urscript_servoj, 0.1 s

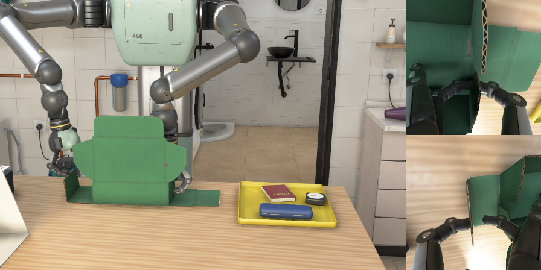R joints 90 40 -121 98 -51 1 56, 501 -190 60, 0 17 -99, -2 98 17, 20, tips 0 -14 122, 23 103 129, 0 23 130, -23 98 133. L joints 78 17 -110 81 -70 -12 64, 520 116 19, 3 10 -99, 1 99 10, 0, tips 0 11 129, 23 -92 138, 0 -6 131, -23 -86 140. Torso joints 893. Base. Camera 2025 312 595, -97 -7 -25, -7 100 1
servoj([1.5669, 0.6903, -2.1106, 1.7129, -0.8897, 0.0213, 0.9756]) # right
rq_move(215) # right
set_thumb([0.000, -0.014, 0.122]) # right
set_index([0.023, 0.103, 0.129]) # right
set_middle([0.000, 0.023, 0.130]) # right
set_ring([-0.023, 0.098, 0.133]) # right
servoj([1.3597, 0.3045, -1.9115, 1.4129, -1.2234, -0.2072, 1.1176]) # left
rq_move(255) # left
set_thumb([0.000, 0.011, 0.129]) # left
set_index([0.023, -0.092, 0.138]) # left
set_middle([0.000, -0.006, 0.131]) # left
set_ring([-0.023, -0.086, 0.140]) # left
set_torso([0.893])
set_base([0.000, 0.000, 0.0000])

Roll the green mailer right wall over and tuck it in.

servoj([1.5416, 0.7542, -2.1256, 1.6696, -0.8455, 0.0587, 0.8760]) # right
rq_move(187) # right
set_thumb([0.000, -0.029, 0.133]) # right
set_index([0.023, 0.102, 0.129]) # right
set_middle([0.000, 0.024, 0.130]) # right
set_ring([-0.023, 0.103, 0.128]) # right
servoj([1.3371, 0.2019, -1.9512, 1.2904, -1.2817, -0.2043, 1.1418]) # left
set_thumb([0.000, -0.006, 0.117]) # left
set_index([0.023, -0.089, 0.140]) # left
set_middle([0.000, 0.022, 0.108]) # left
set_ring([-0.023, -0.082, 0.142]) # left
set_torso([0.891])
set_base([0.000, 0.000, -0.0004])
